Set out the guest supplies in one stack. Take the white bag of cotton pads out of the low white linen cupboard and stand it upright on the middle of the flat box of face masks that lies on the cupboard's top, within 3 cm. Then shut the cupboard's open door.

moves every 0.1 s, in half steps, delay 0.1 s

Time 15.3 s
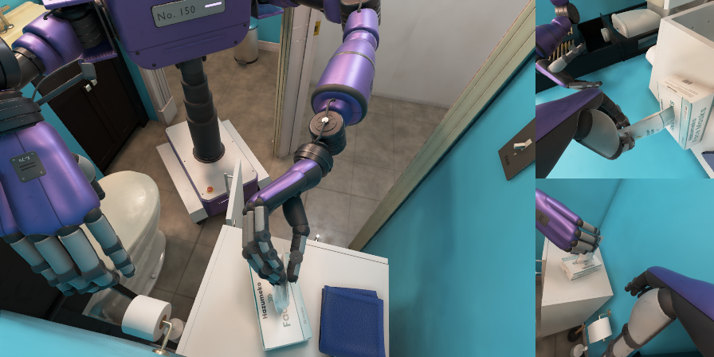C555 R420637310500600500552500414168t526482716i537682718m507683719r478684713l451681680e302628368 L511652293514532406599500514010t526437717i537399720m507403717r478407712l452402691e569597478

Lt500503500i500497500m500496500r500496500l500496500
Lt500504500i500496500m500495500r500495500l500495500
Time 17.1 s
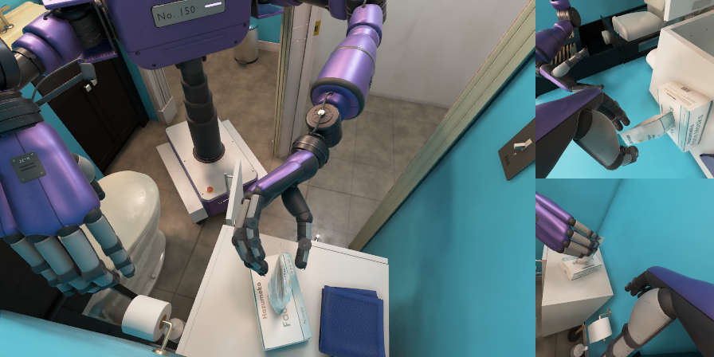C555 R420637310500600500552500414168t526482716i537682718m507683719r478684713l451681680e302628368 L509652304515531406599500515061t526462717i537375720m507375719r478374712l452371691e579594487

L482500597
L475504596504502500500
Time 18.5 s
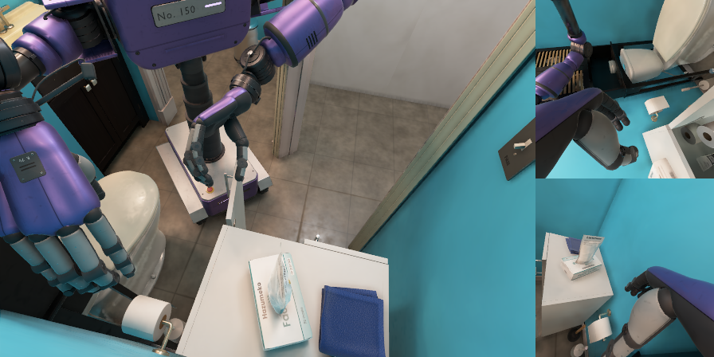C555 R419637310499600500552501414168t526482716i537682718m507683719r478684713l451681680e302627368 L467666368520554418597501524061t526462717i537375720m507375719r478374712l452371691e571563495

L431548564516498502500
L440564554512498502500
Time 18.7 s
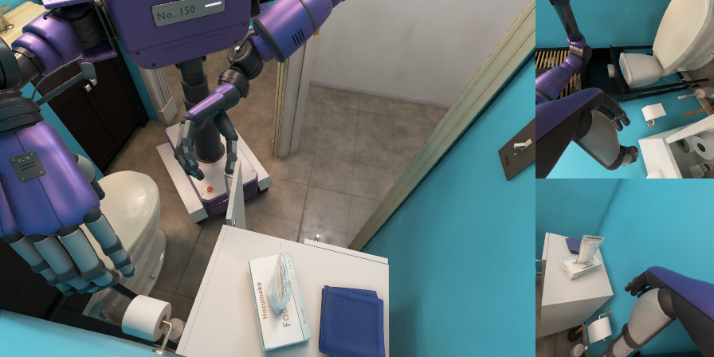C555 R419637310499600500552500414168t526482716i537682718m507683719r478684713l451681680e302628368 L462669374521558421597501526061t526462717i537375720m507375719r478374712l452371691e568562493

L453578544510498503500e484556453
L469592531507500502500e497578454
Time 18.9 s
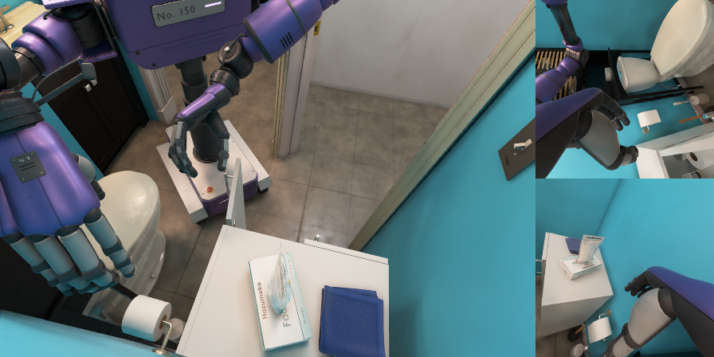C555 R419637310500600500552500414168t526482716i537682718m507683719r478684713l451681680e302628368 L454678381522562425596500528061t526462717i537375720m507375719r478374712l452371691e563567486

L481594518e510594460
L491598510503502501500e517604466
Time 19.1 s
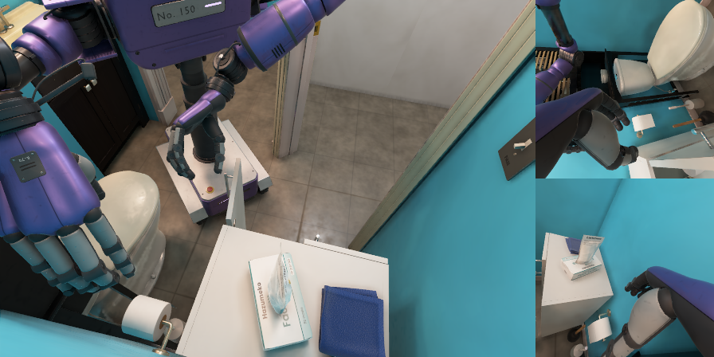C555 R419637310500600500552500414168t526482716i537682718m507683719r478684713l451681680e302628368 L451688384522563426596499528061t526462717i537375720m507375719r478374712l452371691e562575481

L497598503e521608472
L501596502e519608477
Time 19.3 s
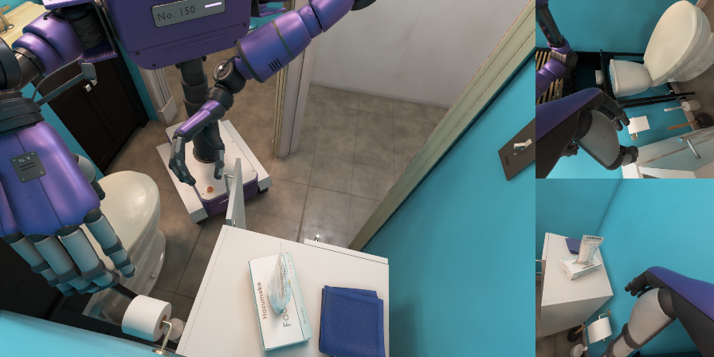C555 R420637310500600500552500414168t526482716i537682718m507683719r478684713l451681680e302628368 L450696384522564426596499528061t526462717i537375720m507375719r478374712l452371691e563581479

L501592502e521608483
L499576503e526608494
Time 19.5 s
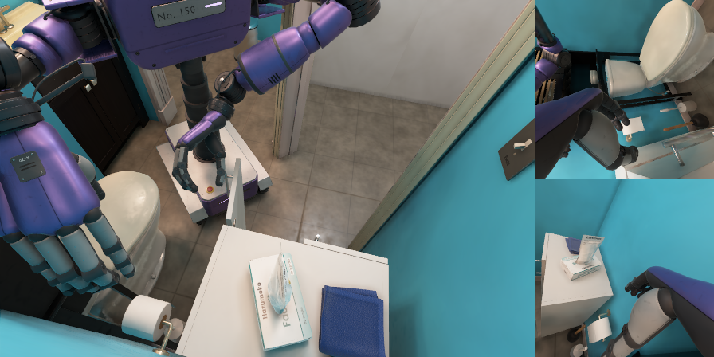C555 R419637310500600500552500414168t526482716i537682718m507683719r478684713l451681680e302628368 L450710384522564426596499528061t526462717i537375720m507375719r478374712l452371691e564596475

L501554502e529596503
L501528502
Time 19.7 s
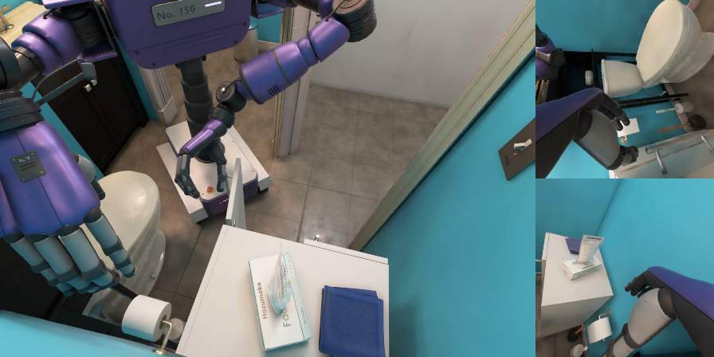C555 R419637309500600500552500414168t526482716i537682718m507683719r478684713l451681680e302627368 L450717384522564426596499528061t526462717i537375720m507375719r478374712l452371691e566606475

hold
L499492498
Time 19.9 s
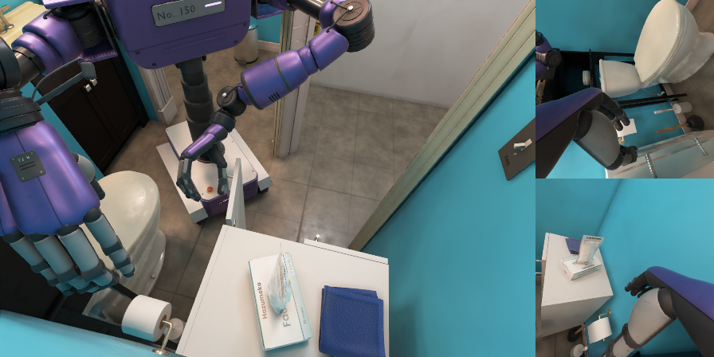C555 R420637310500600500552500414168t526481716i537682718m507683719r478684713l451681680e302628368 L451720384522564426596499528061t526462717i537375720m507375719r478374712l452371691e567608475

hold
hold
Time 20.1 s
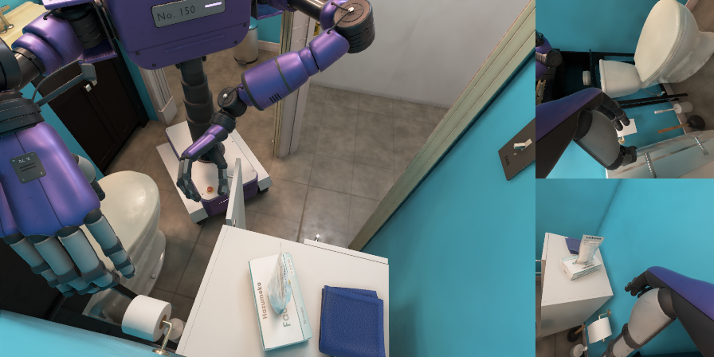C555 R419637310500600500552500414168t526481716i537682718m507683719r478684713l451681680e302628368 L451719385521564426596499527061t526462717i537375720m507375719r478374712l452371691e567608475

hold
L500500500
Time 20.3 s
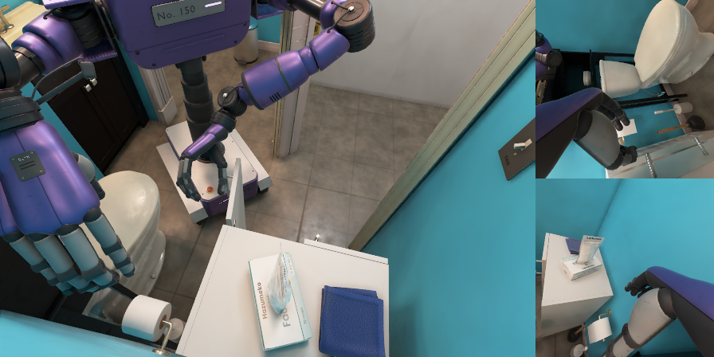C555 R420637310500600500552500414168t526481716i537682718m507683719r478684713l451681680e302628368 L451720384521564426596500527061t526462717i537375720m507375719r478374712l452371691e567608475

L500498500
hold
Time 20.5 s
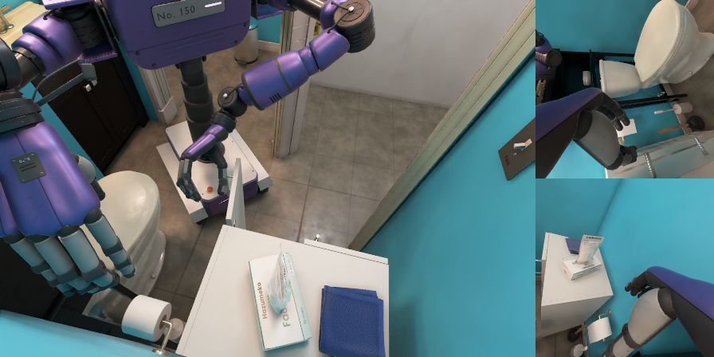C555 R419637310500600500552500414168t526481716i537682718m507683719r478684713l451681680e302628368 L451720384521564426596500527061t526462717i537375720m507375719r478374712l452371691e567608475

hold
hold
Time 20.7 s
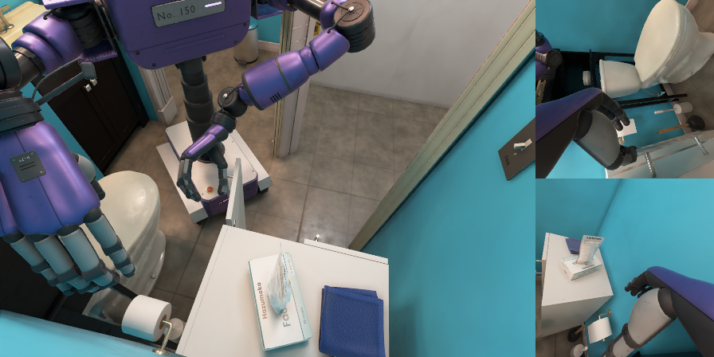C555 R420637310500600500552500414168t526481716i537682718m507683719r478684713l451681680e302628368 L451720384521564426596500527061t526462717i537375720m507375719r478374712l452371691e567608475

hold
L520496503500502500500e535526523
L545494504499504503500e566540547
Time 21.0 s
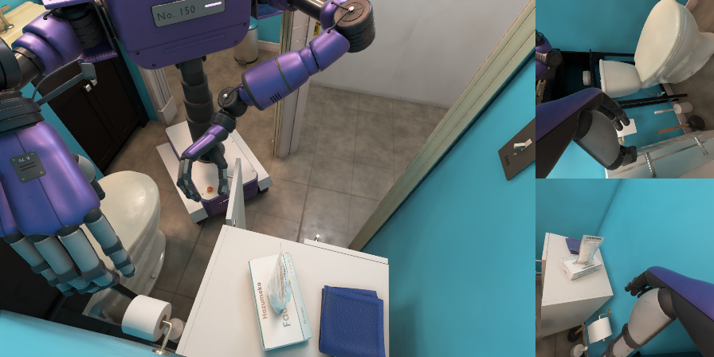C555 R419637310500600500552500414168t526481716i537682718m507683719r478684713l451681680e302628368 L451720384521564426596499527061t526462717i537375720m507375719r478374712l452371691e569609477

L569496505499506503500e577526560
L579498505499510503500
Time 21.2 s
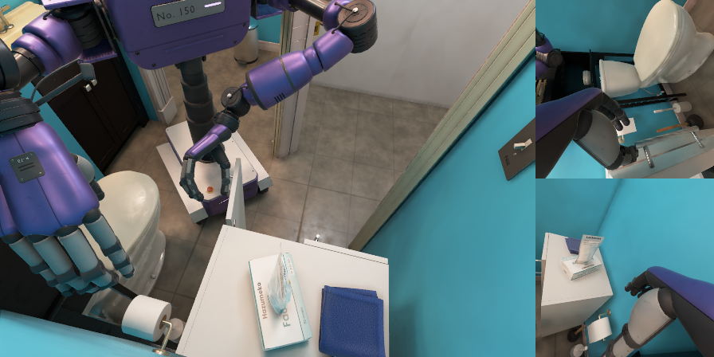C555 R420637310500600500552500414168t526481716i537682718m507683719r478684713l451681680e302628368 L457719384520564426597500526059t526460717i537375720m507375719r478374712l452371691e577611482

L587500502500512500500
L587500498500516500500
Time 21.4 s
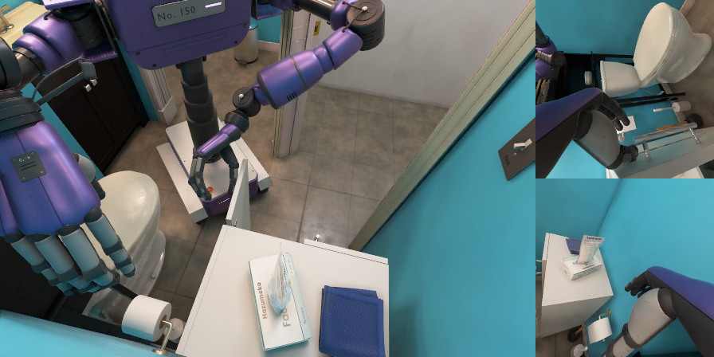C555 R419637310500600500552500414168t526481716i537682718m507683719r478684713l451681680e302628368 L465719385516564425598501521059t526460717i537375720m507375719r478374712l452371691e585611490

L587500491502516499500
L586500483502516499500
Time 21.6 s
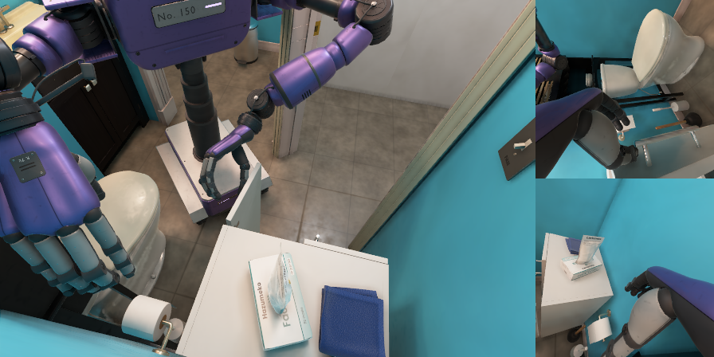C555 R420637310500600500552500414168t526481716i537682718m507683719r478684713l451681680e302628368 L474719384511564424599501514059t526460717i537375720m507375719r478374712l452371691e592609497

L581500470502516499500t500502501
L575500462502516499500
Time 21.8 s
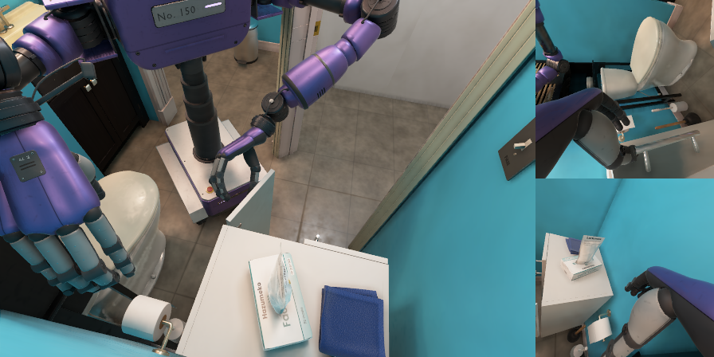C555 R419637310500600500552500414168t526481716i537682718m507683719r478684713l451681680e302628368 L480719383507564423600501509059t526460717i537375720m507375719r478374712l452371691e594608501

L568498454502514499500
L558498451501512497500t500502500
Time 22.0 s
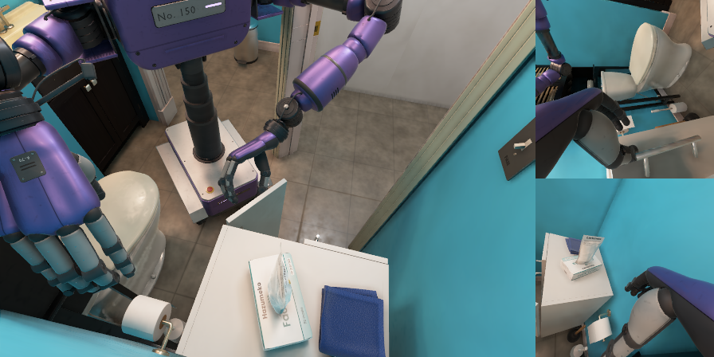C555 R420637310500600500552500414168t526481716i537682718m507683719r478684713l451681680e302628368 L490719377499564423600501500060t526461718i537375720m507375719r478374712l452371691e597607505

L546498452501510497500
L536498456499508498500e487522479
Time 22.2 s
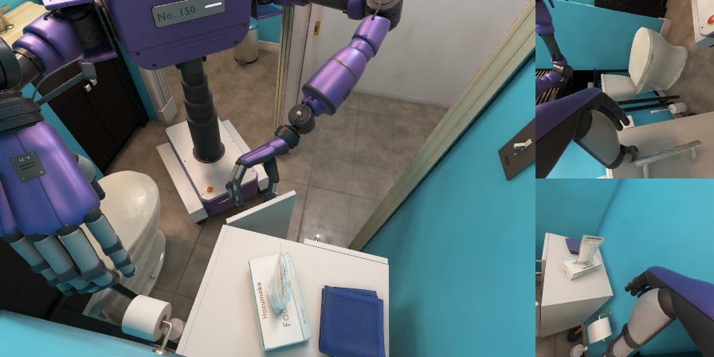C555 R420637310500600500552500414168t526481716i537682718m507683719r478684713l451681680e302628368 L494719373495564423600501495061t526462718i537375720m507375719r478374712l452371691e597606504

L529498459499506498500t500499500
L522500463499506498500
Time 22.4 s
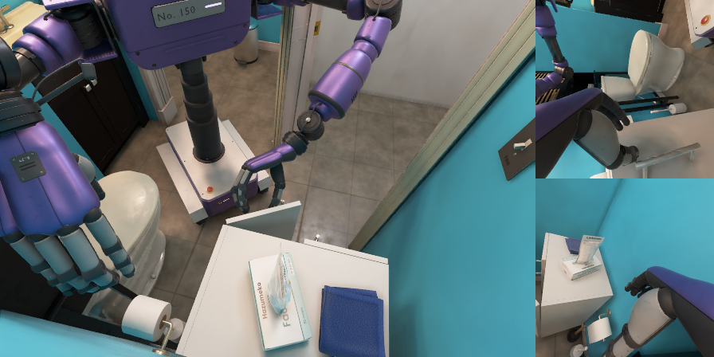C555 R419637310500600500552500414168t526481716i537682718m507683719r478684713l451681680e302628368 L499719367491564424599501489061t526462718i537375720m507375719r478374712l452371691e595608503

L517498466499508498500
L514500471499508498500
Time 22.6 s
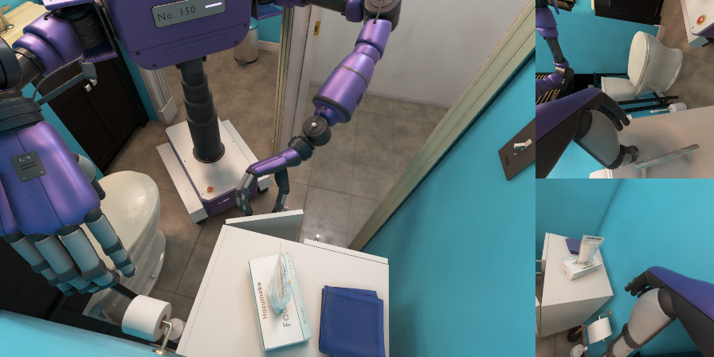C555 R420637310500600500552500414168t526481716i537682718m507683719r478684713l451681680e302628368 L500719363488565425599501485060t526461718i537375720m507375719r478374712l452371691e594609500

L514498471497504499500
L511498474497504499500
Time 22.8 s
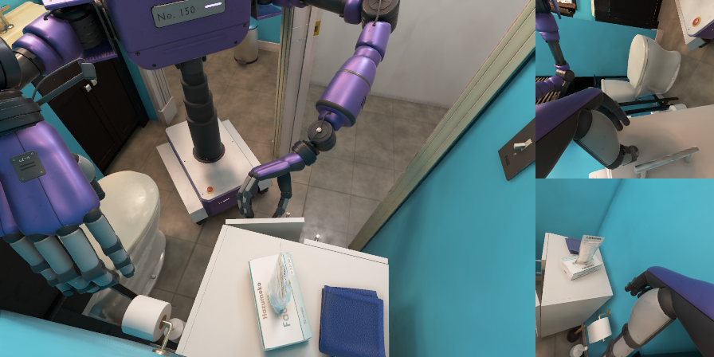C555 R419637310500600500552500414168t526481716i537682718m507683719r478684713l451681680e302628368 L502719360485565425598501481060t526461718i537375720m507375719r478373712l452371691e593610499

L508498477499504498500
L506498483499504498500
